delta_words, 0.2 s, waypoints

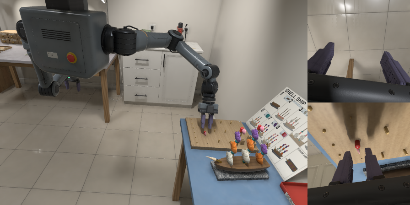R 318 599 790, -1 91 -42, 100 0 -3, 27. L -620 720 1369, 0 100 0, -97 0 25, 94. Base. Camera 1430, 3 51 86, 100 -6 0

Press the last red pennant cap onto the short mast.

R down 11 near 4 tipaway 0 L right 0
